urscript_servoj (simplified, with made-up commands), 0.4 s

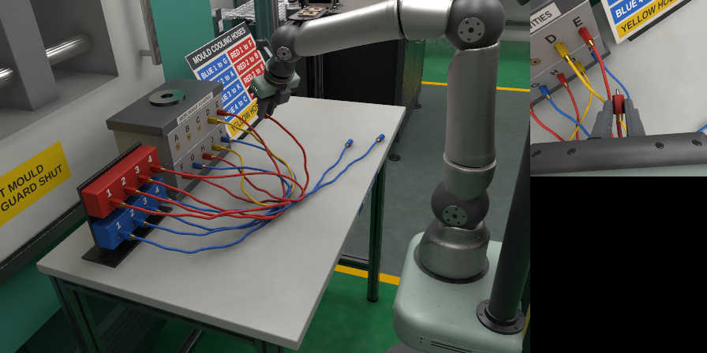R joints 6 -2 3 107 -19 50 39, 515 -74 170, 43 -27 -87, -53 -85 0, 16. Torso joints 348. Base. Camera 47 943 664, 37 -77 -52, -92 -39 -8
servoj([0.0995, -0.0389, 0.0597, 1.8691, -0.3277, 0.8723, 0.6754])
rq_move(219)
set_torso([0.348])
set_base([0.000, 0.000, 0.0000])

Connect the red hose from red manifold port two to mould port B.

servoj([0.0382, 0.0429, 0.1134, 1.7590, -0.2216, 0.8524, 0.4316])
rq_move(255)
